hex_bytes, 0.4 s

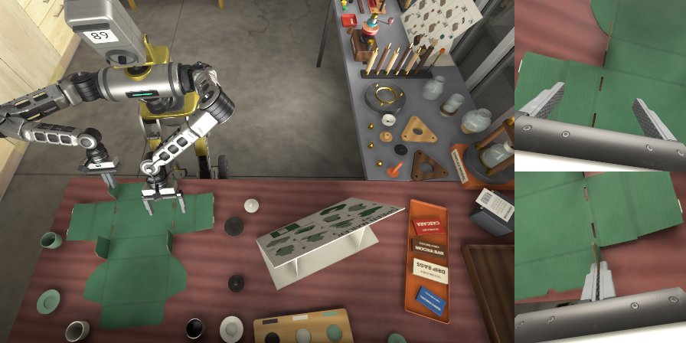R -607 951 446, 3 89 -45, -100 0 -8, 2. L -356 932 329, 3 89 -46, -100 0 -7, 110. Base. Camera 1014, -2 89 46, 100 3 0

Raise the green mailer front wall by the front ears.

8FE7D47FB7ED4717FBFEF7D87D1849800800800000800800800
